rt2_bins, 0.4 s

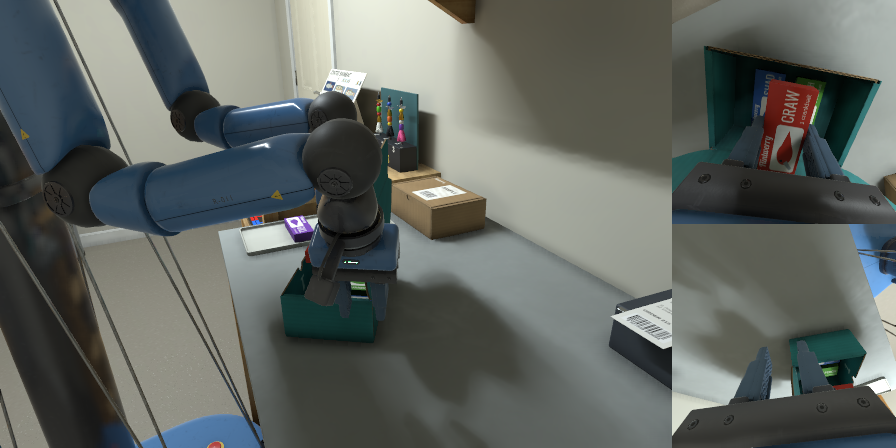R 470 -279 133, 8 34 -94, -97 25 1, 34. L 451 -64 114, -1 0 -100, 25 97 0, 49. Base. Camera 436 -778 449, 1 93 -38, 100 -4 -6

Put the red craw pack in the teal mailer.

0 128 128 128 128 128 128 162 128 128 111 128 128 128 128 128 128 128
